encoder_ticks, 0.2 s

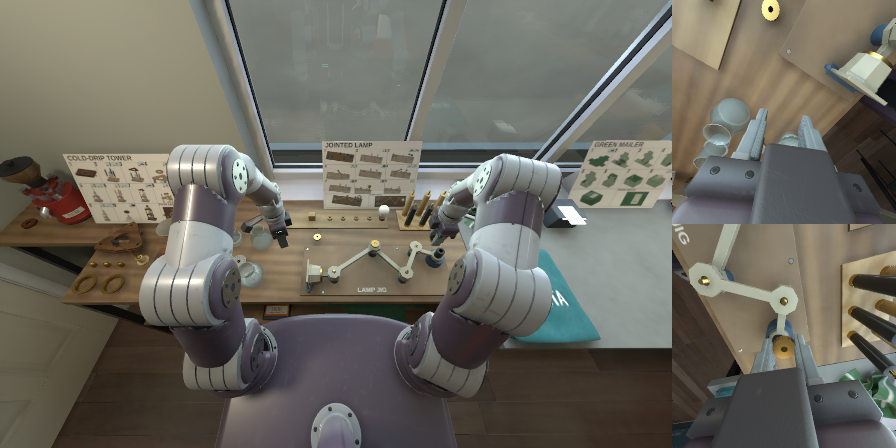R joints 23 23 38 84 -1 35 -109, 434 -350 152, 0 -1 -100, 100 -5 0, 28. L joints 0 22 33 95 0 31 -69, 436 189 150, -1 0 -100, -93 -36 1, 44. Torso joints 789. Base. Head 0 54. Camera 16 -1 825, 58 0 -81, 0 -100 0
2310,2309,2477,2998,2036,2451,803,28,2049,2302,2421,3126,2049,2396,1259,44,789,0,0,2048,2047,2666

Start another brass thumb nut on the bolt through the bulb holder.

2260,2304,2495,3019,2047,2419,565,0,2049,2302,2421,3126,2050,2396,1259,44,789,0,0,2048,2047,2665
